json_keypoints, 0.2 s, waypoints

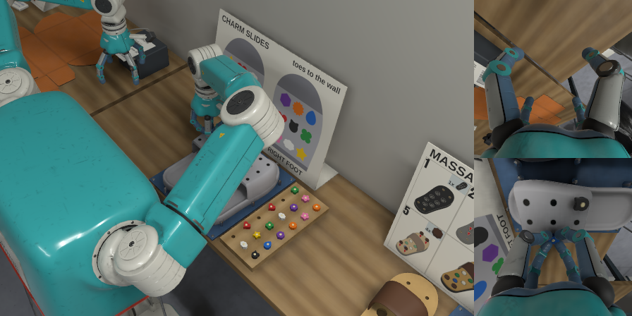R 428 78 90, 0 0 -100, -75 66 0, 11, tips 0 -11 122, 13 0 122, 0 13 122, -11 0 122. L 346 350 156, -1 0 -100, 6 -100 0, 109, tips 0 61 123, 61 0 123, 0 -61 123, -61 0 123. Base. Camera -151 -773 1075, 42 54 -73, 78 -62 -1
{"right": {"points": [428.7, 77.6, 209.9, 439.9, 67.6, 89.8, 416.9, 87.9, 89.9], "thumb": [0.0, -11.1, 122.4], "index": [13.1, 0.0, 121.6], "middle": [0.0, 13.1, 121.9], "ring": [-10.9, 0.0, 122.1]}, "left": {"points": [347.2, 349.9, 276.3, 350.0, 285.9, 156.2, 342.8, 414.2, 156.4], "thumb": [0.0, 61.0, 123.1], "index": [61.0, 0.0, 123.0], "middle": [0.0, -60.9, 123.1], "ring": [-61.1, 0.0, 123.0]}, "base": [0.0, 0.0, 0.000]}

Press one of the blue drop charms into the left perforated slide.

{"right": {"points": [428.5, 77.5, 210.8, 435.7, 71.1, 90.7, 420.6, 84.4, 90.8], "thumb": [0.0, -1.1, 116.9], "index": [-0.3, 0.0, 114.1], "middle": [0.0, -0.4, 114.4], "ring": [3.6, 0.0, 114.1]}, "left": {"points": [346.9, 349.9, 276.7, 349.8, 286.1, 156.5, 342.6, 414.2, 156.8], "thumb": [0.0, 60.8, 123.1], "index": [61.1, 0.0, 122.9], "middle": [0.0, -60.8, 123.1], "ring": [-61.1, 0.0, 122.9]}}
